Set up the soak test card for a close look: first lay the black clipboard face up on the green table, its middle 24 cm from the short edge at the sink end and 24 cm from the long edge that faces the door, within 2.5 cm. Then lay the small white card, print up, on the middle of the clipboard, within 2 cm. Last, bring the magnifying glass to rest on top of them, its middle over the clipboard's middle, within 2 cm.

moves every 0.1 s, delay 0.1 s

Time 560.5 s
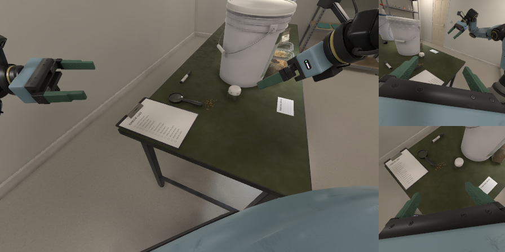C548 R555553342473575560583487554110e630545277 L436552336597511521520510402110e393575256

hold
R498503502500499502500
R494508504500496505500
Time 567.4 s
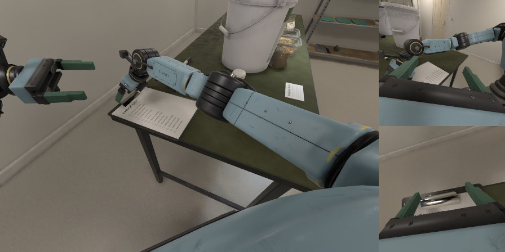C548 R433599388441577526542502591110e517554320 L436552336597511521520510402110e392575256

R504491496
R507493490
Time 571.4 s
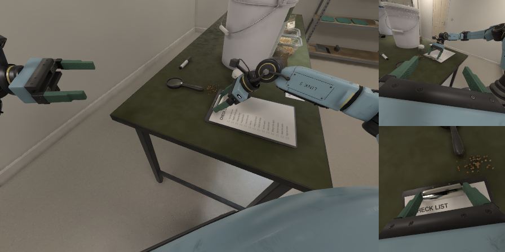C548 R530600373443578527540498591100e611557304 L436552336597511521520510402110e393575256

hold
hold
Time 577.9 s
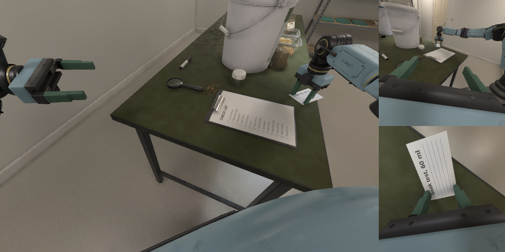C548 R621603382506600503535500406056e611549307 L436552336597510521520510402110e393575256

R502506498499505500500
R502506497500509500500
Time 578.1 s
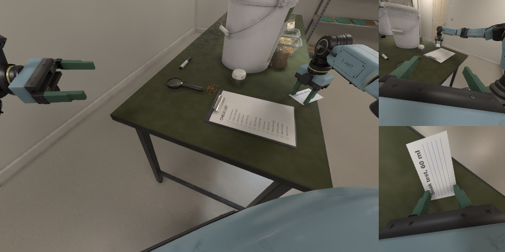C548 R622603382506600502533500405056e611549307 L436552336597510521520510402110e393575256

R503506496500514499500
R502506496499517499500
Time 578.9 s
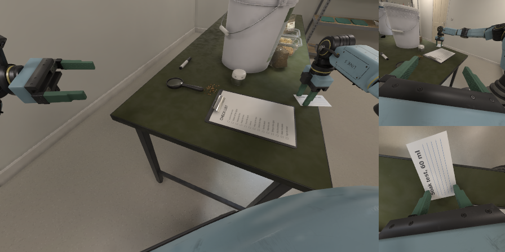C548 R623603379506600500488501401055e613549306 L436552336597510521520510402110e393575256

R503507497499514500500
R502505497499510499500
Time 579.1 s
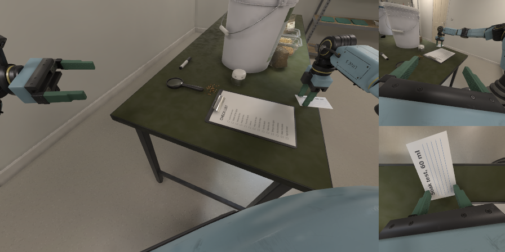C548 R623603379506600499476501403056e613549305 L436552336597510521520510402110e393575256

R503497498
R506488498498502497509
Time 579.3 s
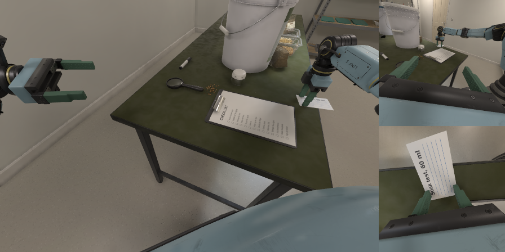C548 R623603378506600499471501404056e613549305 L436552336597510521520510402110e393575256

R514484497498500493500
R522488495497499488520
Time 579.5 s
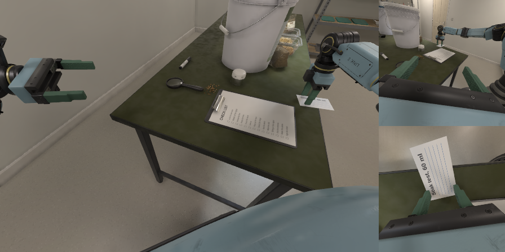C548 R625600378509600497471500404063e613549305 L436552336597511521520510402110e393575256

R527494494496498485500
R529497494496498484509
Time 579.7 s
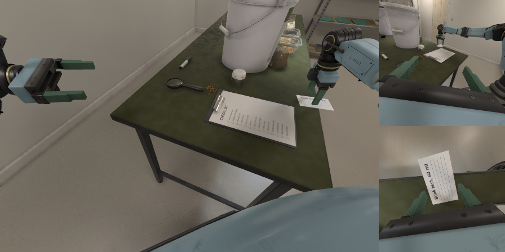C548 R631598376519598495471500404076e613547305 L436552336597511521520510402110e393575256

R530498494496498484500
R530500494496498485505
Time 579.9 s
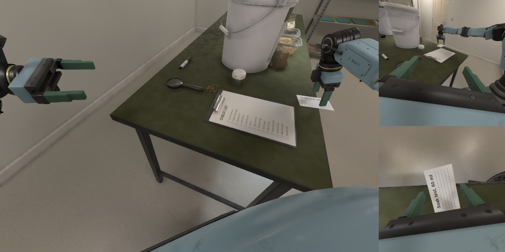C548 R637598375530595492473500404085e613547305 L436552336597511521520510402110e393575256

R523501496497499489500
R515501497498499492500
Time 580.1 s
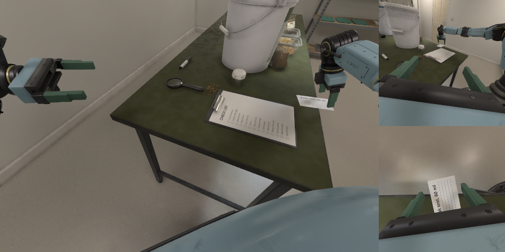C548 R644598373541590489474500403090e613547305 L436552336597511521520510402110e393575256

R507501499
hold
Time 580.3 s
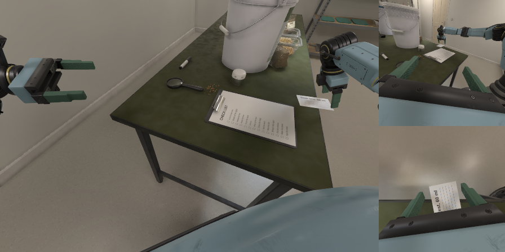C548 R646598373544589489475500403090e613547306 L436552336597511521520510402110e393575256

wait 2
R500500500
R500501500500500500496
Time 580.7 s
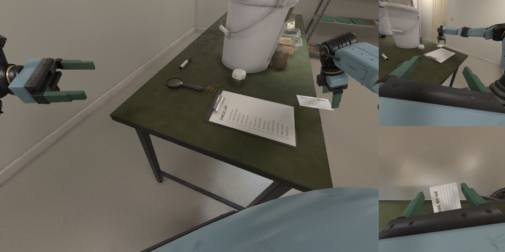C548 R646598373545589489475500403090e613547305 L436552336597511521520510402110e393575256

R499507499500501500500
R498513499
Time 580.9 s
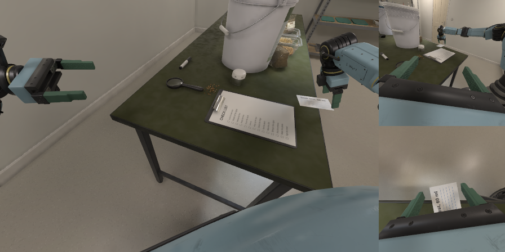C548 R646598373545589489475500403086e613548305 L436552336597511521520510402110e393575256

R498515499500501500500
R499512499
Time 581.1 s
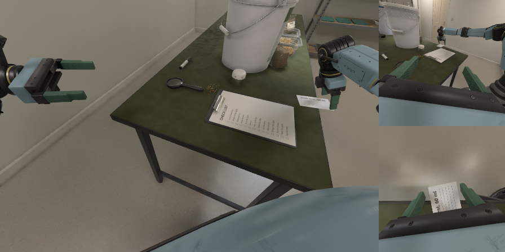C548 R646601373545589488474500403086e613548306 L436552336597511521520510402110e393575256

R500507500
hold
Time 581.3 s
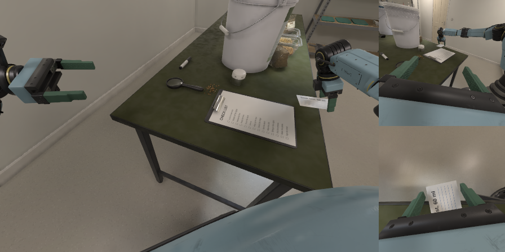C548 R645603372545589488474500404086e612549306 L436552336597511521520510402110e393575256

hold
hold
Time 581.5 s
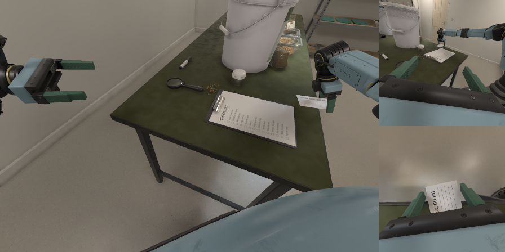C548 R645604373545589488474500404086e612549306 L436552336597511521520510402110e393575256

R500500500500500500497
R500500500500500500496
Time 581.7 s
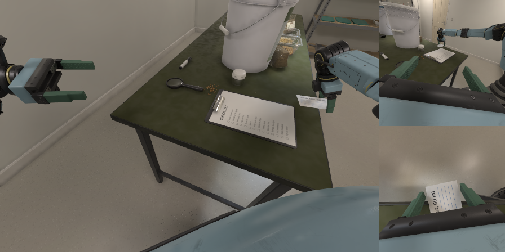C548 R645604373545589488474500404085e612549306 L436552336597511521520510402110e393575256

R500500500500500500497
hold
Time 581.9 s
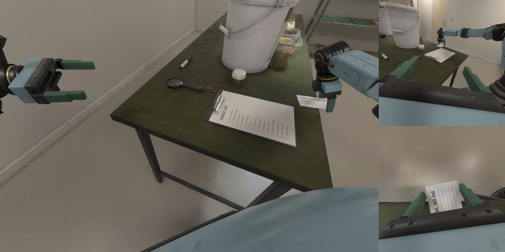C548 R645604373545589488474500404080e612549306 L436552336597511521520510402110e393575256

R500500500500500500497
hold
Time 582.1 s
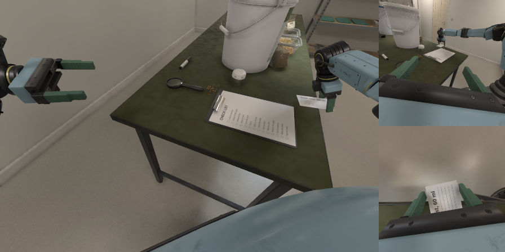C548 R645604373545589488474500404077e612549306 L436552336597511521520510402110e393575256

R500500500500500500497
hold
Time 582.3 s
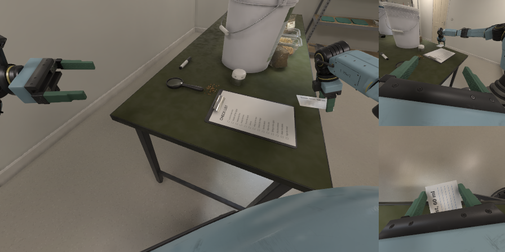C548 R645604373545589488474500404076e612549306 L436552336597511521520510402110e393575256

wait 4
R497490500500498500500
R493481500500496500500
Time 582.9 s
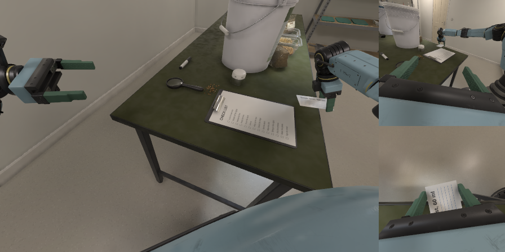C548 R645604373545589488474500404076e612549306 L436552336597511521520510402110e393575256

R487479500500491499500
R480483499500485499500
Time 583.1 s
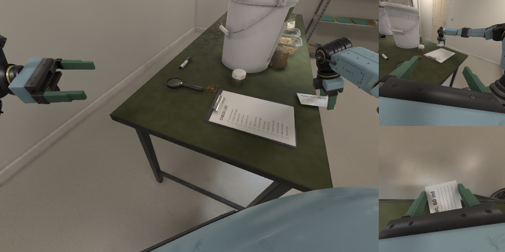C548 R644600373545589489476500403076e613548305 L436552336597511521520510402110e393575256

R474487498500483500500
R470491498500482500500
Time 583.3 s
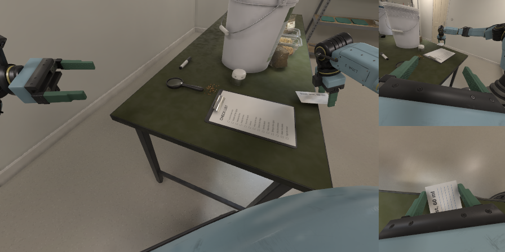C548 R640596373547588494487501401076e616546302 L436552336597511521520510402110e393575256

R464495498500482500500
R460498497500483500500
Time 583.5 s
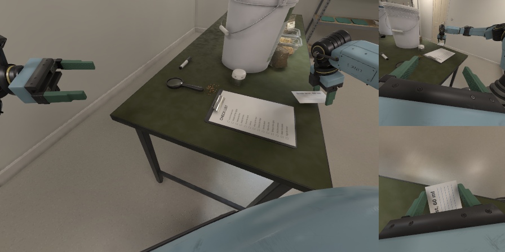C548 R633594372547588501501501400076e619544299 L436552336597510521520510402110e393575256

R461499498500483500500
R463500498500482500500
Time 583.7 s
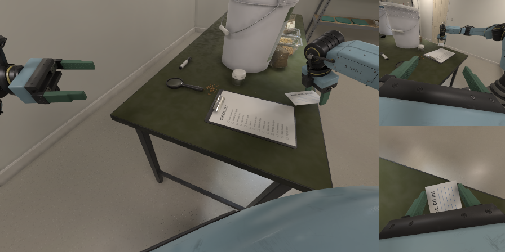C548 R622593372547588509517501401076e620543297 L436552336597511521520510402110e393575256

R464500498500482500500
R463500498501482500500
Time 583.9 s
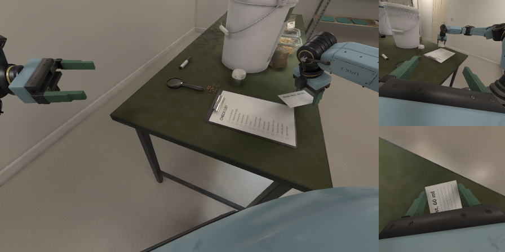C548 R616593372546588514527501404076e621543297 L436552336597511521520510402110e393575256

R463500498501482500500
R464500498500483500500
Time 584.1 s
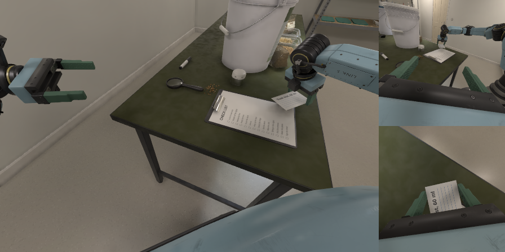C548 R608593371544587520540501408076e621543296 L436552336597511521520510402110e393575256

R463500498500482500500
R462499498500482500500
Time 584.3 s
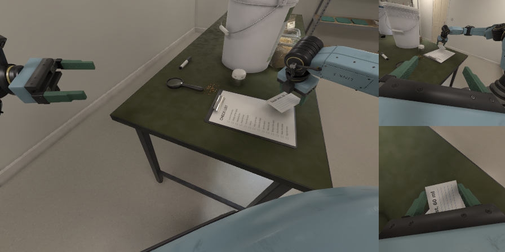C548 R601593371541587526552501414076e621543297 L436552336597511521520510402110e393575256

R462499498500483500500
R460500498500483500500e493505508
